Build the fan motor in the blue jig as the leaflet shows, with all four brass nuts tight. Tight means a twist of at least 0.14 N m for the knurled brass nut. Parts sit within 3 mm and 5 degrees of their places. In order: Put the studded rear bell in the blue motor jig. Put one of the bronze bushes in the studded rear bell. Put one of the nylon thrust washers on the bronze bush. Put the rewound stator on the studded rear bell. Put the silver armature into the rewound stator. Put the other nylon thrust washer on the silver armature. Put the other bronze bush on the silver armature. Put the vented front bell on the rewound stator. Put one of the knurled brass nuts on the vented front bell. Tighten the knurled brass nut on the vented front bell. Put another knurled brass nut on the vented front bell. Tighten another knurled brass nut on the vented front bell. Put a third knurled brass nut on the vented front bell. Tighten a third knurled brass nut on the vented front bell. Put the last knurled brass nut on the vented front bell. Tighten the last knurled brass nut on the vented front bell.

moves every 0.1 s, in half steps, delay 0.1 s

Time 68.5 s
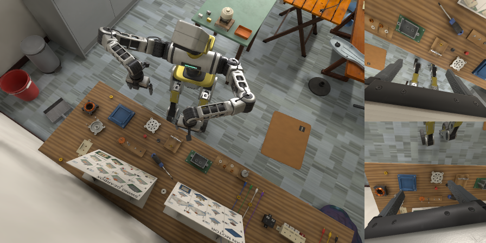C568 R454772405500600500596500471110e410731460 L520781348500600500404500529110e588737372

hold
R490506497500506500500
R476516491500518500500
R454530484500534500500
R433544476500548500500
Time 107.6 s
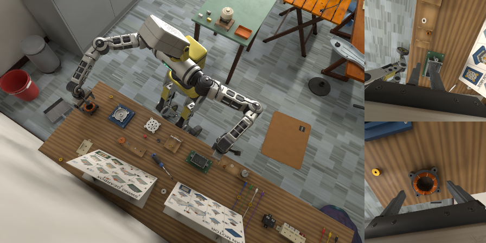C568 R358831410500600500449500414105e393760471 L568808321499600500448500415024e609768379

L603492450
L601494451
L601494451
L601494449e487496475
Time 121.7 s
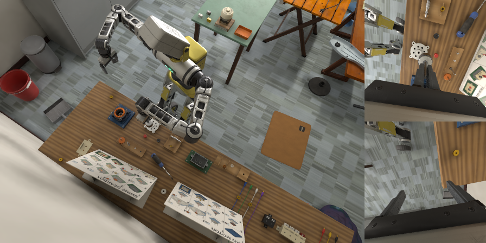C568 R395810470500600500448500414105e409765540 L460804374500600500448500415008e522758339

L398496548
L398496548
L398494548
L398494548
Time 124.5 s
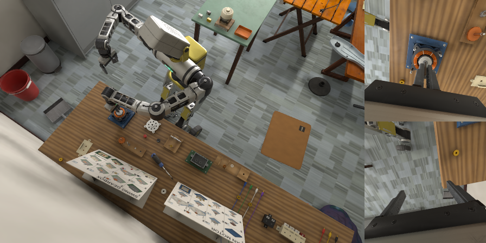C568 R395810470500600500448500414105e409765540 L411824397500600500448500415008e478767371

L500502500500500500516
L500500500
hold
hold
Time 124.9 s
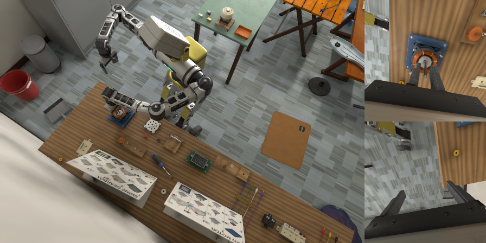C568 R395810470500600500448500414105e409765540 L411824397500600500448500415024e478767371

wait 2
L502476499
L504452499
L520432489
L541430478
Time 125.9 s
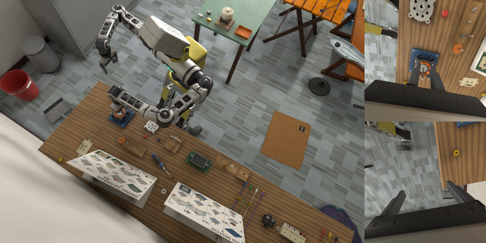C568 R395810470500600500448500414105e409765540 L427807388499600500448500415024e489758358

L600494451
L601496451
L601500451
L600502451
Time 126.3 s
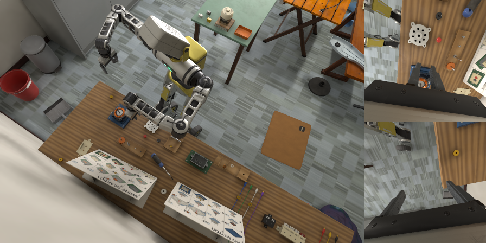C568 R395810470500600500448500414105e409765540 L451806377499600500448499415024e514759341

L600502453
L601504455e608500476
L601506455
L596506459
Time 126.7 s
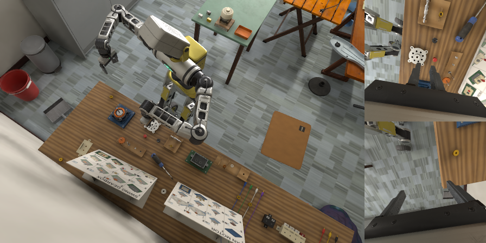C568 R395810470500600500448500414105e409764540 L472807367499600500448500415024e537759336

L576506470
L554506477
L537506483
L537504485
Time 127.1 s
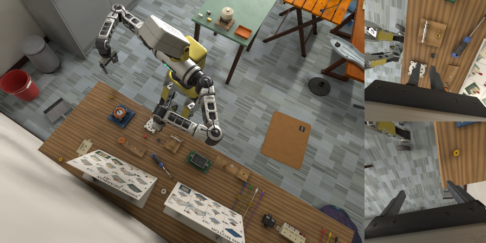C568 R395810470500600500448500414105e409764540 L485808362500600500448500415024e552761336

L557506476
L579510467
L594512459
L600512458500500500503
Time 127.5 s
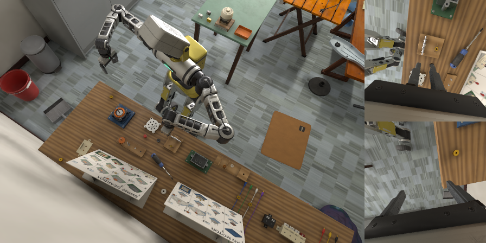C568 R395810470500600500448500414105e409764540 L501810355500600500448500415024e571763342

L599512456
L599512456
L601512455
L601510455
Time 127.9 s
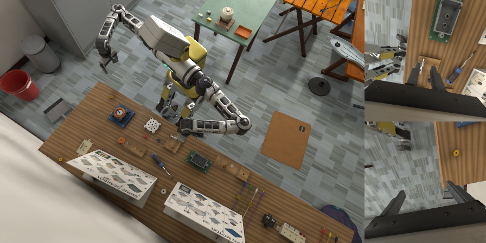C568 R395810470500600500448500414105e409764540 L519812347499600500448500415027e589765352

L599510456
L598512454e555506568
L598514454e545506565
L598512454e537504559
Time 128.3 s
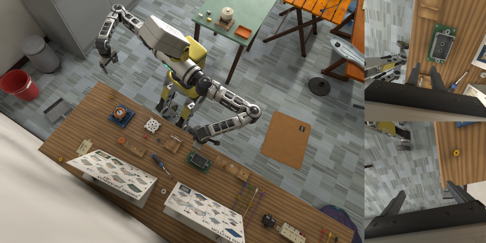C568 R395810470500600500448500414105e409765540 L541814337500600500448500415027e604765368

L600512453e530500551
L600514453e523502543
L598516454e518500534
L599518456e513500525
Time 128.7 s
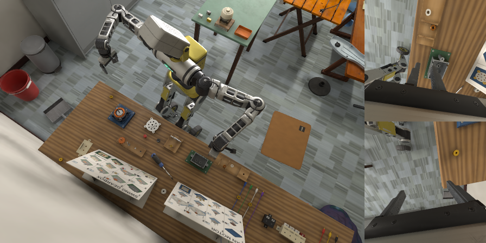C568 R395810470500600500448500414105e409765540 L562817327499600500448500415027e610766380

L597524456e508500518
Re500500500 L596532459e503504509
L586546462e501504502
Re500500500 L574560468e499504496
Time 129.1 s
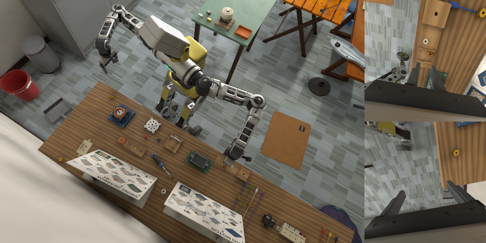C568 R395810470500600500448500414105e409765540 L583823318500600501448500415027e612766384

L550560481e497504497
L528546488e497502492
L511526496e498500494
L504510499e499502498
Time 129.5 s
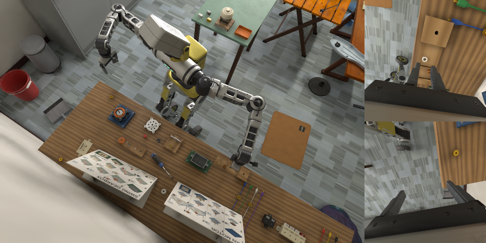C568 R395810470500600500448500414105e409764540 L593835315500600501448500415027e611767383

Le500500500
hold
L498502501
L499518503
L501536502
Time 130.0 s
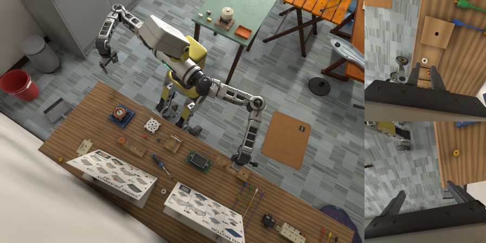C568 R395810470500600500448500414105e409764540 L593835314500600500448500415027e611767383

L502544499
L500540500e497508497
Re501500502 L499532503
L500524500e498502494
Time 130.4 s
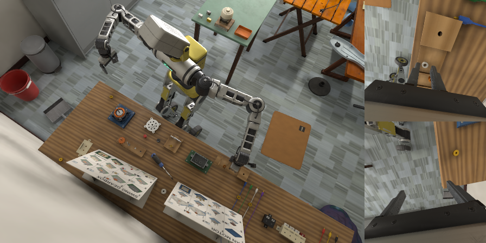C568 R395810470500600500448500414105e409764540 L593843315500600500448500415027e611768382

Le499498496
L500502500
hold
L500500500500500500473
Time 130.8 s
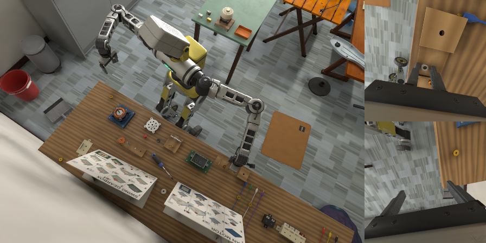C568 R395810470500600500448500414105e409764540 L593846315500600500448500415027e610768381

hold
hold
hold
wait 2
L498476501
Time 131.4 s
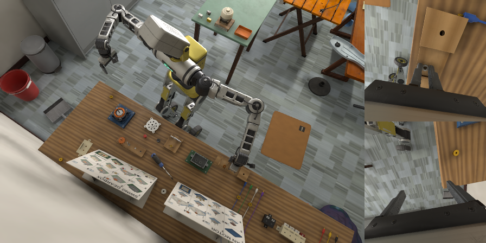C568 R395810470500600500448500414105e409764540 L593846315500600500448500415017e610768381

L496450501
L484424510
L465412516e508490518
L441422526e505498513
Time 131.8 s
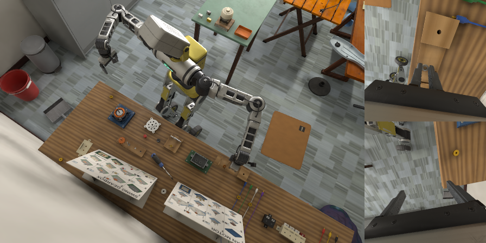C568 R395810470500600500448500414105e409765540 L591834316500600500448500415017e612766384

L419442536e501502504
L407464542
L400482547
L398488548
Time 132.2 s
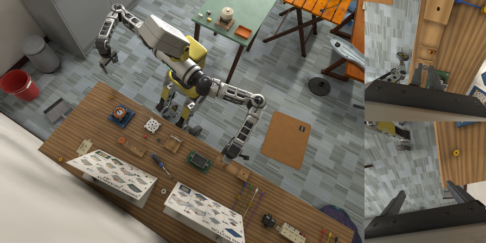C568 R395810470500600500448500414105e409764540 L576824322500600500448500415017e612766385

L397490546e487502468
L397490546e481506458
L397490546e477504451
L400488547
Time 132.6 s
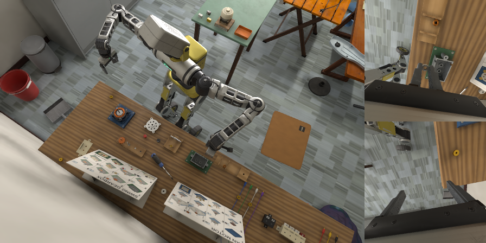C568 R395810470500600500448500414105e409764540 L554821332500600500448500415017e609766378

L399488545
L399490545
L400490547
L400490547
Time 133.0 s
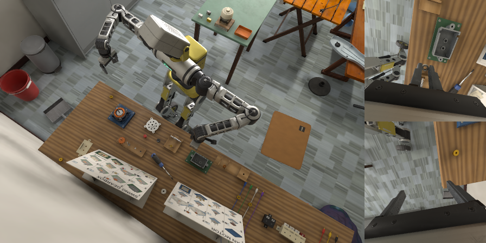C568 R395810470500600500448500414105e409764540 L532819342500600500448500415017e601765364

L399490545
L397490546
Re502500499 L397490546e390492432
L400490547e383490443
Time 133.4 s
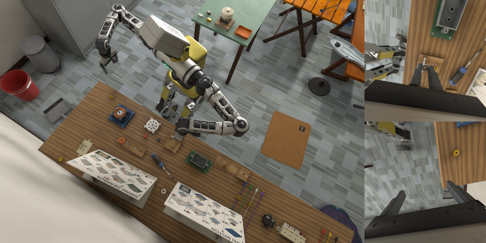C568 R395810470500600500448500414105e409764540 L511817352500600500448500415017e582765348

L399488545e381490454
L399490545e376488466
L399490545
L400488547
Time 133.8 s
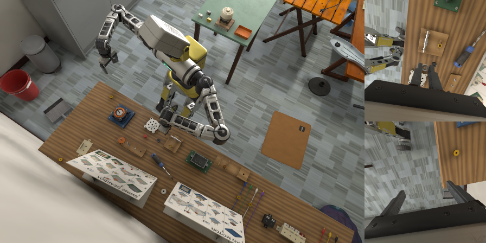C568 R395810470500600501448500414105e409764540 L489814362500600500448500415017e557763337

L400488547
L400490547
L399490545
L399488545
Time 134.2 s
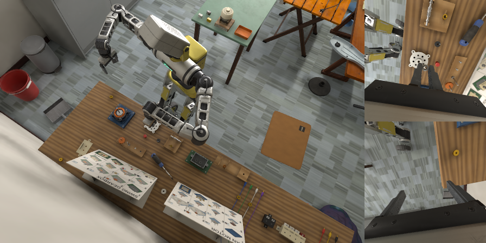C568 R395810470500600500448500414105e409764540 L468812372501600500448500415017e530761337

L397488546
L397490546e401488544
L399490545e404484554
L398488543
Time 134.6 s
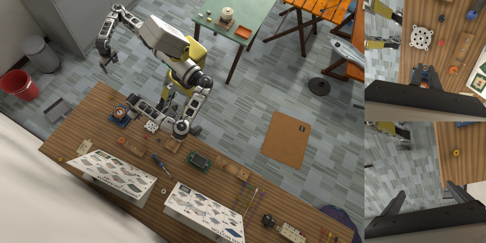C568 R395810470500600500448500414105e409764540 L446810382501600500448501415017e507759344

L398490543
L400496542
L404504541
L424512532
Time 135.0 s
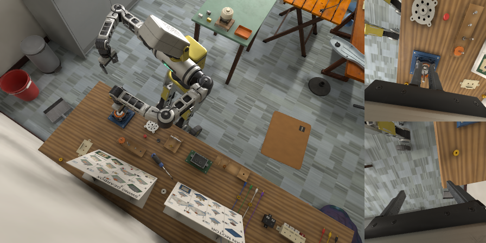C568 R395810470500600500448500414105e409764540 L424808391501600500448501415017e488757359

L448516522
L473512507
hold
hold
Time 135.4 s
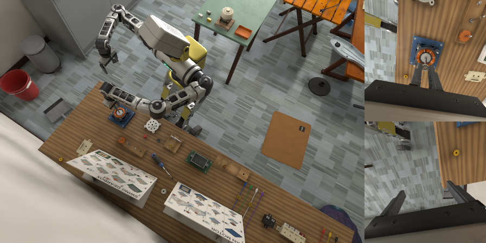C568 R395810470500600500448500414105e409764540 L412811397500600500448500415017e479759370

hold
hold
L496506501
L494514502
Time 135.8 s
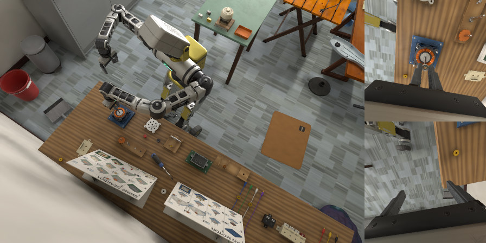C568 R395810470500600500448500414105e409764540 L412811397500600500448500415017e479759370

L494516502
L496514499
L498512501
L500514500
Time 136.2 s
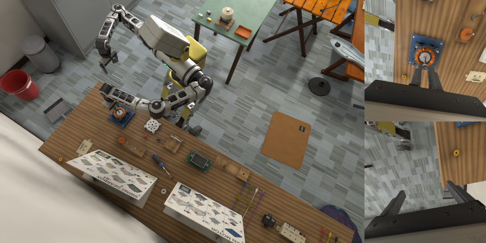C568 R395810470500600500448500414105e409764540 L411814397500600500448500415017e478761371

L501518502
L500524500
L500534500
L500544500
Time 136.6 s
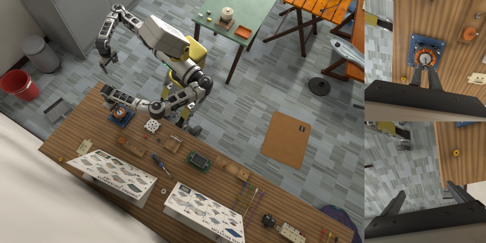C568 R395810470500600500448500414105e409764540 L411818397500600500448500415017e478762371

L500550500
L500548500
L500538500
L500526500
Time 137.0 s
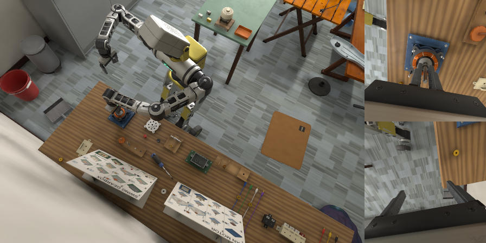C568 R395810470500600500448500414105e409764540 L411829397500600500448500415017e478768371

L500512500
L500502500500500500510
hold
L500500500
